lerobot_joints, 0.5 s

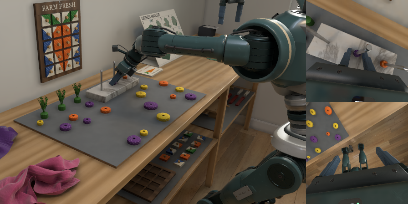R joints 129 36 -100 102 -57 97 -114, 396 -130 1143, 0 0 -100, 0 -100 0, 110. L joints 86 28 -107 65 -121 61 81, 677 262 855, 50 28 -82, 48 -88 0, 34. Torso joints 367. Base. Camera -383 1031 1366, 66 -63 -42, -67 -74 6
{"right_j1.pos": 128.7, "right_j2.pos": 35.6, "right_j3.pos": -99.6, "right_j4.pos": 101.8, "right_j5.pos": -56.7, "right_j6.pos": 96.8, "right_j7.pos": -114.4, "right_grip.pos": 100, "left_j1.pos": 86.4, "left_j2.pos": 28.0, "left_j3.pos": -107.2, "left_j4.pos": 64.9, "left_j5.pos": -121.3, "left_j6.pos": 61.0, "left_j7.pos": 80.6, "left_grip.pos": 31, "t1.pos": 367.1, "forward.pos": 0.0, "left.pos": 0.0, "turn_left.pos": 0.0}

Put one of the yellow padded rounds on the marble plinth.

{"right_j1.pos": 128.7, "right_j2.pos": 35.6, "right_j3.pos": -99.6, "right_j4.pos": 101.8, "right_j5.pos": -56.7, "right_j6.pos": 96.8, "right_j7.pos": -114.4, "right_grip.pos": 100, "left_j1.pos": 93.5, "left_j2.pos": 30.8, "left_j3.pos": -104.1, "left_j4.pos": 69.4, "left_j5.pos": -117.4, "left_j6.pos": 68.1, "left_j7.pos": 76.5, "left_grip.pos": 31, "t1.pos": 367.2, "forward.pos": -0.1, "left.pos": -0.1, "turn_left.pos": 0.0}
